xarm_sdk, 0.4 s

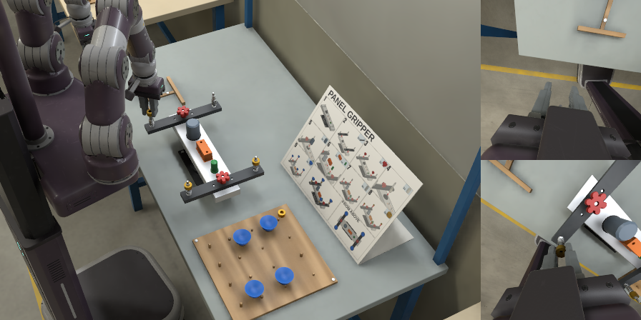R 299 82 145, -1 0 -100, 63 -78 0, 19. L 261 409 166, 0 0 -100, -21 -98 0, 37. Base. Camera -271 -1192 1448, 39 54 -74, 82 -58 0
right.set_servo_cartesian([299.2, 81.5, 144.6, -180.0, 0.4, 39.1])
right.set_gripper_position(175)
left.set_servo_cartesian([261.2, 409.3, 166.4, -180.0, 0.1, -12.2])
left.set_gripper_position(335)
base.move(0.0, 0.0, 0.0)

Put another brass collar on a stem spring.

right.set_servo_cartesian([299.6, 81.7, 133.6, -180.0, 0.4, 39.1])
right.set_gripper_position(0)
left.set_servo_cartesian([261.3, 409.4, 166.3, -180.0, 0.2, -12.2])
